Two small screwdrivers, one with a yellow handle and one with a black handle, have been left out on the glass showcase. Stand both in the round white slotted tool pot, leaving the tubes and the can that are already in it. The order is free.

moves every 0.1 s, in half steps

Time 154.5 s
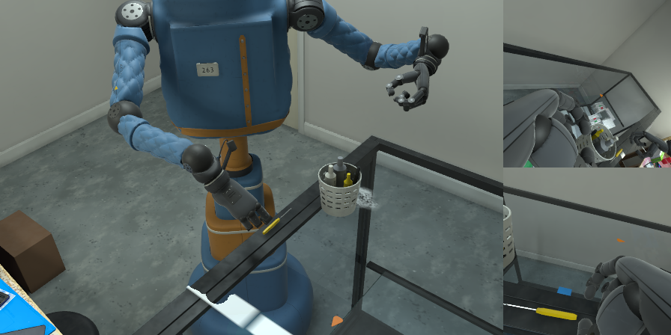C535 R487715496526592527560506421014t517525607i526567609m506544575r487540567e402669554 L580668556408529476467470589006t517470607i525438609m506456575r487460566e587682655

hold
hold
hold
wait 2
R495496503 L496498501
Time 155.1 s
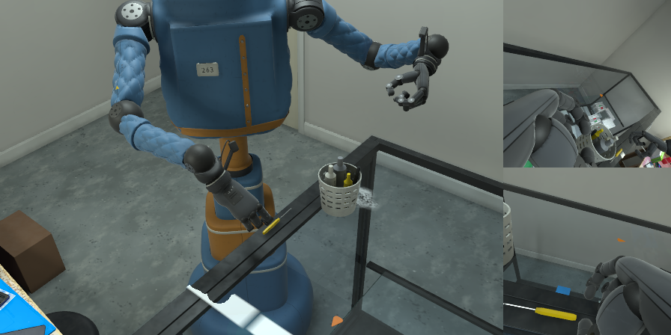C535 R487715496526593527560507421014t517525607i526567609m506544575r487540567e402669554 L580668556408529476467470589006t517470607i525438609m506456575r487460566e587682655

hold
R497496504
hold
hold
R514520509
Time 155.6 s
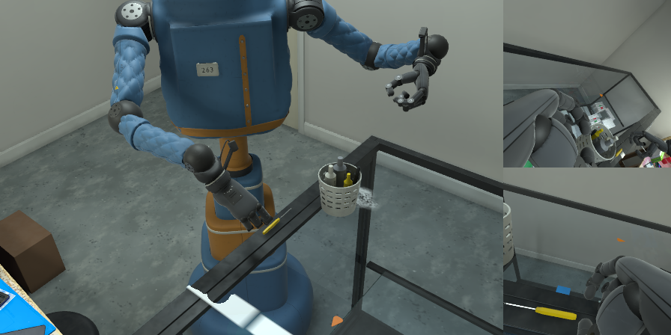C535 R487715496526593527560507421014t517525607i526567609m506544575r487540567e402669554 L580668556408529476467470589006t517470607i525438609m506456575r487460566e587682655

R529542516
R529550516500502500500
R520544512
R509538508
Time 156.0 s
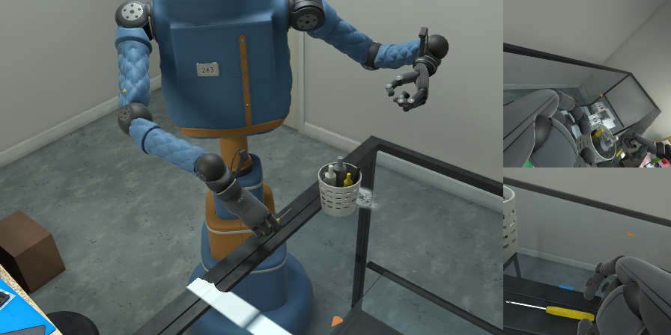C535 R493725498526593527560507420014t517525607i526567609m506544575r487540567e408673556 L580668556408529476467470589006t517470607i525438609m506456575r487460566e587682655

R501526504 L495496503
R498512502
R498502502
hold
hold
